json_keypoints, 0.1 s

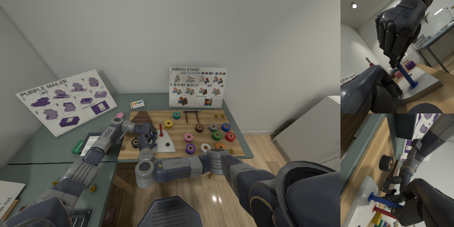R 443 33 93, 67 -56 -49, 64 77 0, 0, tips 15 38 123, 16 56 124, 7 45 62, -10 43 56, -22 42 51. L 485 24 29, -17 -63 -76, 20 73 -65, 0, tips 21 -44 80, 17 -48 125, 6 -44 75, -10 -40 66, -23 -38 59. Base. Camera 109 -12 643, 67 -10 -73, -15 -99 0
{"right": {"points": [362.6, 99.9, 152.0, 436.1, 25.1, 92.7, 449.0, 40.4, 92.7], "thumb": [15.5, 37.7, 123.3], "index": [16.2, 56.3, 124.4], "middle": [6.7, 45.4, 62.3], "ring": [-9.9, 43.0, 56.0], "little": [-21.9, 42.3, 50.8]}, "left": {"points": [504.7, 99.9, 119.7, 486.8, 31.6, 22.1, 482.8, 17.0, 35.1], "thumb": [21.3, -44.2, 80.1], "index": [17.0, -48.3, 124.6], "middle": [5.9, -43.6, 74.8], "ring": [-9.8, -40.3, 66.0], "little": [-22.7, -38.5, 59.4]}, "base": [0.0, 0.0, 0.000]}

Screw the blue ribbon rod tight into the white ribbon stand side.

{"right": {"points": [361.9, 101.5, 151.5, 435.2, 26.6, 92.2, 448.1, 42.0, 92.2], "thumb": [20.5, 64.8, 111.3], "index": [21.2, 31.3, 112.4], "middle": [6.6, 45.4, 62.2], "ring": [-10.1, 42.5, 55.8], "little": [-21.5, 42.3, 50.7]}, "left": {"points": [503.7, 98.7, 109.7, 485.6, 32.1, 11.1, 481.6, 17.2, 23.9], "thumb": [21.0, -43.9, 79.8], "index": [20.0, -33.4, 118.6], "middle": [5.9, -43.6, 74.7], "ring": [-10.2, -40.5, 65.6], "little": [-22.7, -38.5, 59.3]}, "base": [0.1, 0.0, 0.000]}
